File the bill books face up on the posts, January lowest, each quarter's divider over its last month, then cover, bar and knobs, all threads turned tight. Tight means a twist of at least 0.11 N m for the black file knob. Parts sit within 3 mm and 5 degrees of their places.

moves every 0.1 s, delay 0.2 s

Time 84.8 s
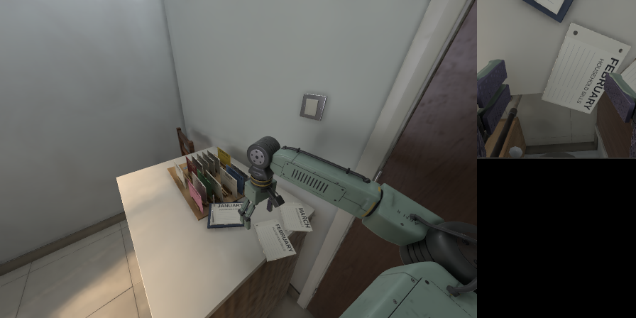C530 R512606345500600502579499562095e579562288

R468496515501481500500
R469496515501481500500
R468496515501481500500
R469496514501481500500e477497524
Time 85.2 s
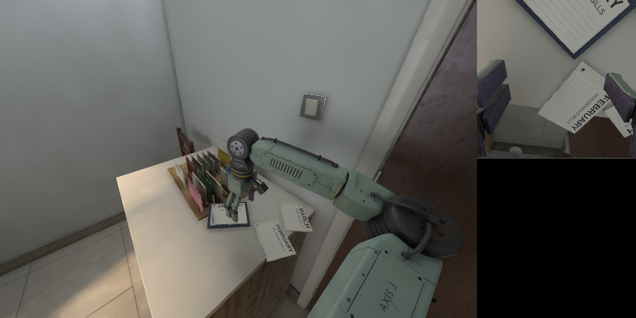C530 R497604352500600503555498583095e570562301

R468495515501481501500e476497523
R468495515501481501500e476499522
R468496515501481500500e473500523
R468496515501481500500e474501521
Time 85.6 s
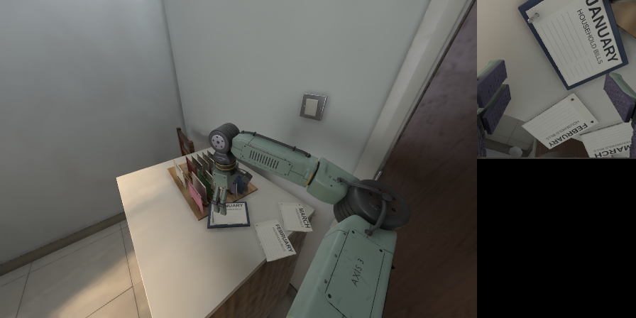C530 R486602358499600503534498594095e560561311

R471496514501482500500e475500518
R480498509501488500500
hold
hold
